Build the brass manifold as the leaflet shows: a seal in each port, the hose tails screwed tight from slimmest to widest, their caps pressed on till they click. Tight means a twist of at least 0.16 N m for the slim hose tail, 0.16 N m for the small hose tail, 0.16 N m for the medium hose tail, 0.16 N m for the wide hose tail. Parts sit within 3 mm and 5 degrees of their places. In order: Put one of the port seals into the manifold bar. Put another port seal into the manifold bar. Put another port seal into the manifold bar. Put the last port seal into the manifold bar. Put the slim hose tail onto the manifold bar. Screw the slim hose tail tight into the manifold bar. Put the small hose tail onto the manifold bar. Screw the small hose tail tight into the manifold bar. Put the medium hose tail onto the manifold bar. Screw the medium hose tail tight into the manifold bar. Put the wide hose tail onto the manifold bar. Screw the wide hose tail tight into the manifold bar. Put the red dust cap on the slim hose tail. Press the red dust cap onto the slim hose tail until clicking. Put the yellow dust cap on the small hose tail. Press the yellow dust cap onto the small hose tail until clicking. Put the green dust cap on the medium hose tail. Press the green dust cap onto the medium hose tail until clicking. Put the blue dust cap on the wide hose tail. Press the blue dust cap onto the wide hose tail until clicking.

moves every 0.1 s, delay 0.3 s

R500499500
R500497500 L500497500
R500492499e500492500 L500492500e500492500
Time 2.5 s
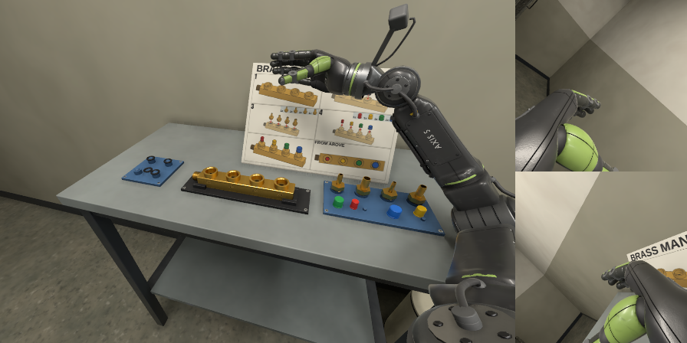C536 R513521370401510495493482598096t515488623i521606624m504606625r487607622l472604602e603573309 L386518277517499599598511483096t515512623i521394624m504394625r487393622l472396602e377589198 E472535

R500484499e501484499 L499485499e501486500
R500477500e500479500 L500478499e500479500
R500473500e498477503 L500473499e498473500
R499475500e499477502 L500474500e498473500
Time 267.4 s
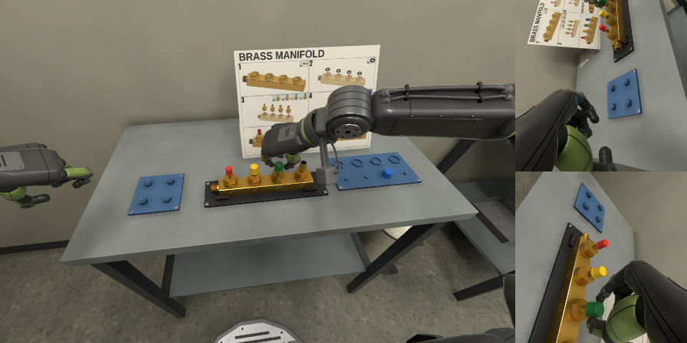C548 R514592340508594533403500523016t516525624i515567626m507545564r490541557l478541551e606535298 L409581310477593530420500440022t517479606i517427607m506457574r490460566l479461560e367546217 E493547

R501493499m500500503r500500504
R501488499m500500502l500499504
R503486499m500500502r500500502
R505486498
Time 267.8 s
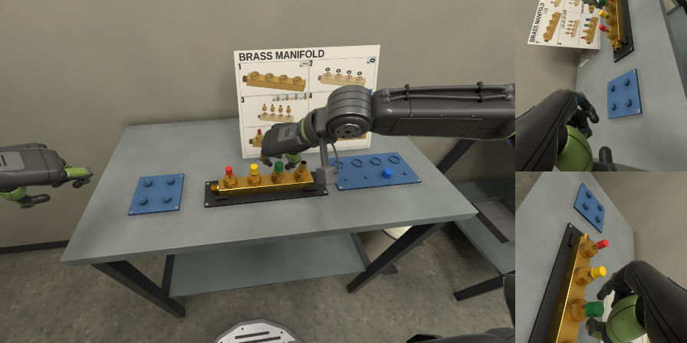C548 R514591340508594533403500523017t516525624i515569626m506544571r490540564l479539558e606534297 L409581310477593530420500440022t517479606i517427607m506457574r490460566l479461560e367546217 E493547

R509490497m500500502
R513496496m500500502
R512502497
R508505497e505500495
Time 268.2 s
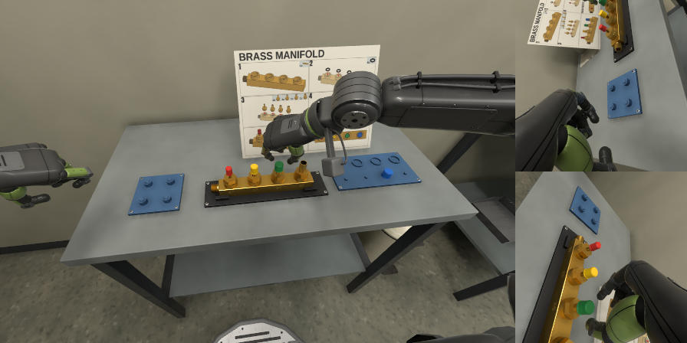C548 R516586340508594533403500523017t516525624i515569626m506544572r490540566l478539560e608533295 L409581310477593530420500440022t517479606i517427607m506457574r490460566l479461560e367546217 E493547

R504507498
R502506499
R501507499
R501510499
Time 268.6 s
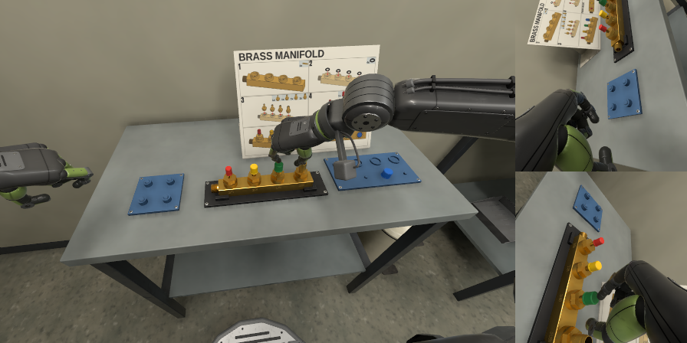C548 R520588339508594533403500523017t516525624i515569626m506544574r490540566l478539560e610534293 L409581310477593530420500440022t517479606i517427607m506457574r490460566l479461560e367546217 E493547

R502511500
R503512500
hold
hold
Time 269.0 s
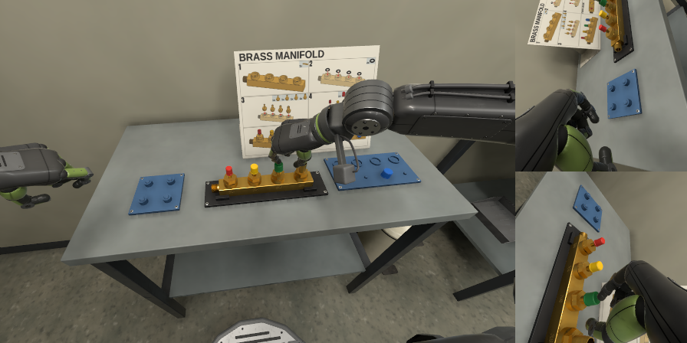C548 R519589339506594535403498523016t516525624i515568625m506544574r490540566l478539560e611535293 L409581310477593530420500440022t517479606i517427607m506457574r490460566l479461560e367546217 E493547

R504502500498501498500t500497500i501505500
R508493500498503497500i501506501
R522486503499505498500
R537484506500506499500i500501500
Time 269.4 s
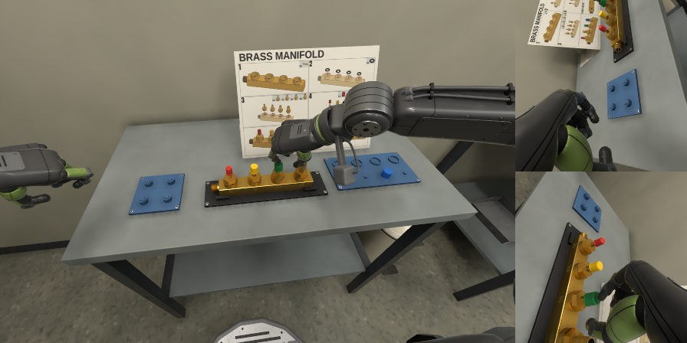C548 R520589339506594534403498523017t515524624i515570625m506544574r490540566l478539560e611535293 L409581310477593530420500440022t517479606i517427607m506457574r490460566l479461560e367546217 E493547

R548489506500506500500i500499500
R551494506500506500500
R551497507500507500500e522511468
R550498508500507499500i499499500e519510469
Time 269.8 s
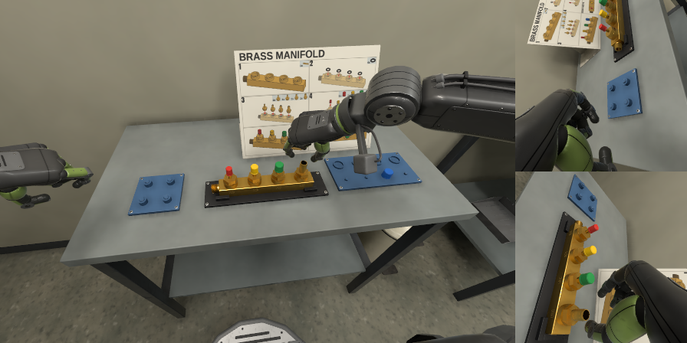C548 R534584341510594533405500531022t515522624i516573626m506544574r490540566l478539560e619537284 L409581310477593530420500440022t517479606i517427607m506457574r490460566l479461560e367546217 E493547

R551499507500506499500e516514471
R550500507500506499500e514516473
R550500507500507500500e511512474
R551500507500506500500
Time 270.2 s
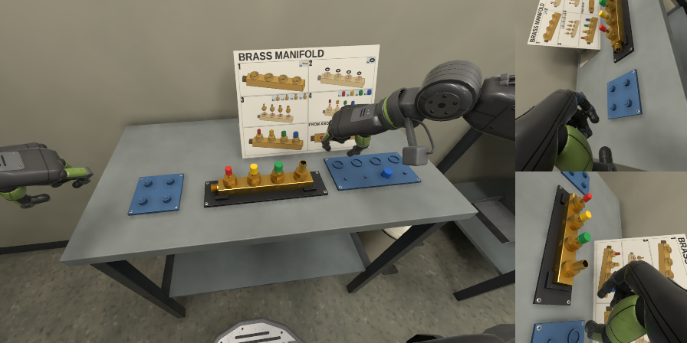C548 R556583344514594532408500540021t515522624i515573626m506544574r490540566l478539560e627542270 L409580310477593530420500440022t517479606i517427607m506457574r490460566l479461560e367546217 E493547

R551500508500506499500
R549503508500506499500
R544512507500506500500
R538521505501505500500
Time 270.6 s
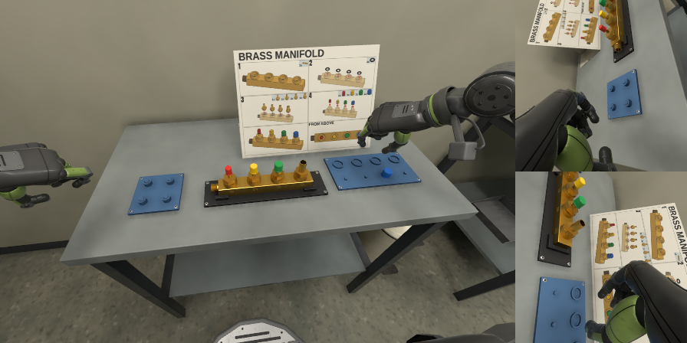C548 R578583347517594531413500548021t515522624i515572626m506544574r490540566l478539560e631548260 L409580310477593530420500440022t517479606i517427607m506457574r490460566l479461560e367546217 E493547

R522530503
R507534501500502499500
R500528500
R499518500
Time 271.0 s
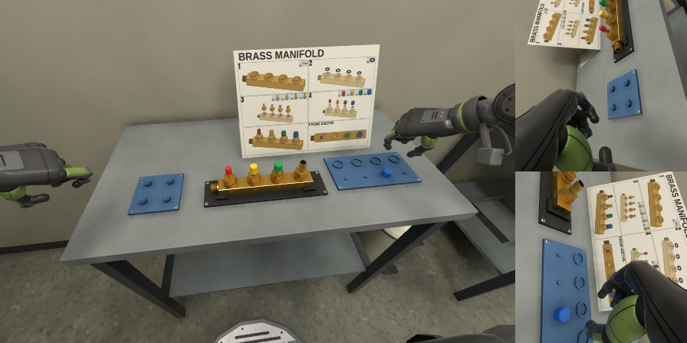C548 R593592349519594530416500554021t515522624i515572626m506544574r490540566l478539560e632551254 L409580310477593530420500440022t517479606i517427607m506457574r490460566l479461560e367546217 E493547

R499509500
hold
hold
hold
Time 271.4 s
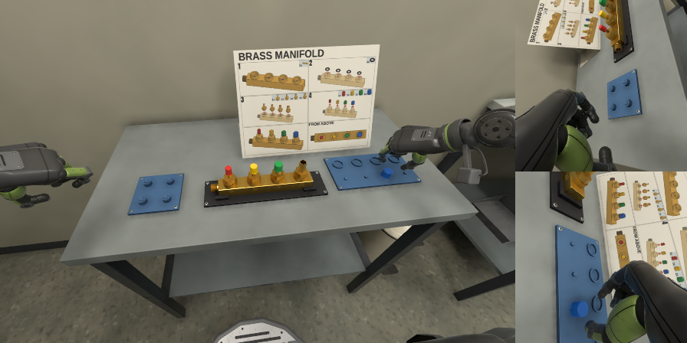C548 R594601349520594529417500555021t515522624i515572626m506544574r490540566l478539560e632552254 L409580310477593530420500440022t517479606i517427607m506457574r490460566l479461560e367546217 E493547

hold
hold
R499499500
hold
R499499500
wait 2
R500509500
R501518501
R501519501
R500515501
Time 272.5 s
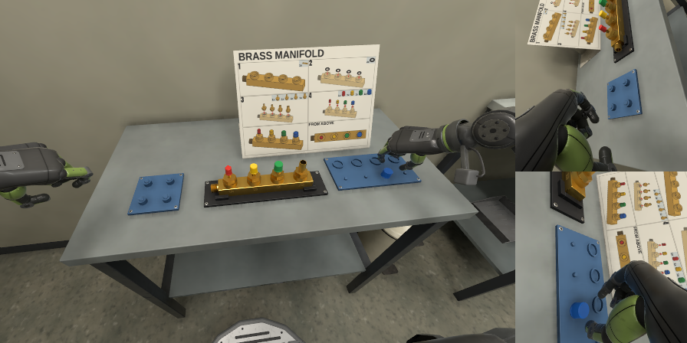C548 R593602350520593529417500555021t515522624i515572626m506544574r490540566l478539560e632552255 L409580310477593530420500440022t517479606i517427607m506457574r490460566l479461560e367546217 E493547

R500507500
R500502499
hold
hold
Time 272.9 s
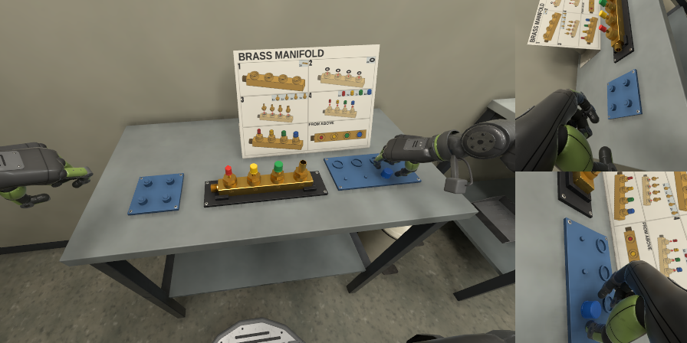C548 R594609350520594529417501555021t515522624i515572626m506544574r490540566l478539560e632552255 L409580310477593530420500440022t517479606i517427607m506457574r490460566l479461560e367546217 E493547

Rt499505500i500493500
hold
Rt500504500i501493499
Rt500504500i500493499
Rt500504500i500494500
